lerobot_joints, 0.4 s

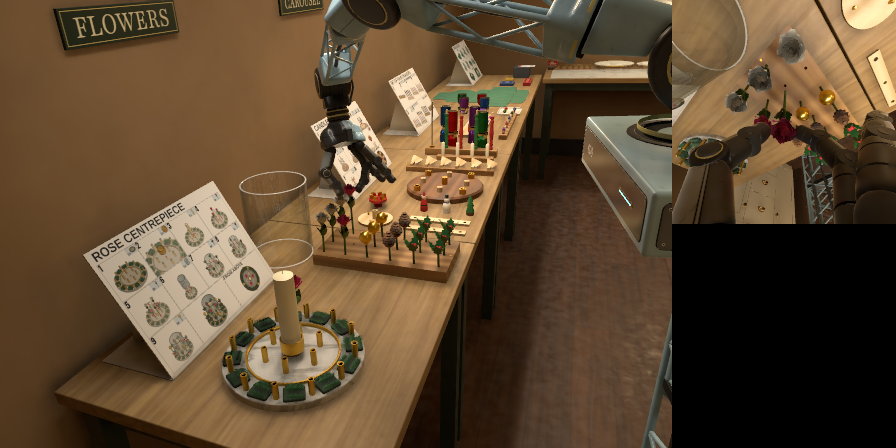R joints 17 73 -45 69 49 73 80, 665 -473 204, -14 21 -97, -82 -57 0, 31, tips 0 -30 176, 30 111 168, 0 25 177, -30 111 168. Torso joints 732. Camera 377 817 692, 23 -88 -41, -97 -22 -7
{"j1.pos": 16.8, "j2.pos": 72.5, "j3.pos": -44.6, "j4.pos": 69.0, "j5.pos": 48.9, "j6.pos": 72.6, "j7.pos": 79.6, "grip.pos": 21, "thumb_x.pos": 0.0, "thumb_y.pos": -30.2, "thumb_z.pos": 175.6, "index_x.pos": 30.3, "index_y.pos": 111.4, "index_z.pos": 167.9, "middle_x.pos": 0.0, "middle_y.pos": 24.5, "middle_z.pos": 177.5, "ring_x.pos": -30.3, "ring_y.pos": 110.8, "ring_z.pos": 167.9, "t1.pos": 731.7}

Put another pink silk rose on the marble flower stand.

{"j1.pos": 12.0, "j2.pos": 65.5, "j3.pos": -46.1, "j4.pos": 71.7, "j5.pos": 43.0, "j6.pos": 76.6, "j7.pos": 73.7, "grip.pos": 11, "thumb_x.pos": 0.0, "thumb_y.pos": -27.0, "thumb_z.pos": 175.3, "index_x.pos": 30.3, "index_y.pos": 114.5, "index_z.pos": 164.9, "middle_x.pos": 0.0, "middle_y.pos": 20.2, "middle_z.pos": 176.3, "ring_x.pos": -30.3, "ring_y.pos": 111.0, "ring_z.pos": 167.8, "t1.pos": 732.1}
